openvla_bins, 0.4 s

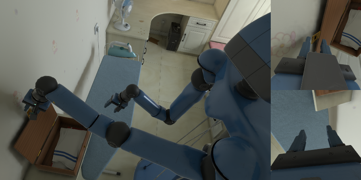R -151 110 1138, -61 47 64, -79 -48 -39, 60. L -460 89 818, -61 46 65, 78 49 39, 32. Base. Camera 2036, 14 -65 -75

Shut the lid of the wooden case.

128 128 128 128 128 128 162 125 139 143 128 127 126 87 128 128 128
